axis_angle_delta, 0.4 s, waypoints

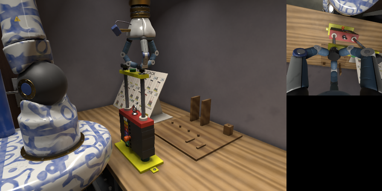R 344 -14 350, 0 0 -100, 35 94 0, 28, tips 0 -23 131, 19 10 131, -19 10 132. Base. Camera 31 -518 431, 51 81 -28, 84 -54 -3

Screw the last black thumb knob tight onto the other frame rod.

position: -0.1 -0.1 -0.2; rotation: 0.00 0.00 -1.00 35.9; gripper: 1.3; thumb: 0.0 1.0 -0.5; index: -1.5 -0.9 -1.0; middle: 1.5 -0.9 -1.0
base: 0.0 0.0 0.0
